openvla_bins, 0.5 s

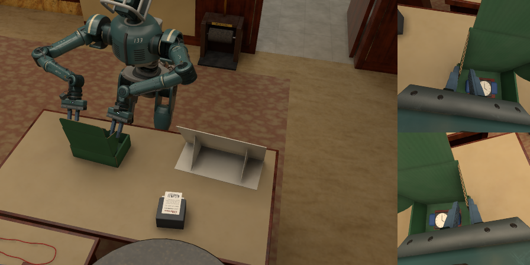R -611 -41 1804, -12 99 12, -99 -13 10, 22. L -397 9 1764, -27 95 15, -92 -30 25, 23. Base. Camera 1470, 2 -70 -72

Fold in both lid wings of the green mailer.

130 127 126 161 150 140 31 127 127 126 161 120 103 29 128 128 128
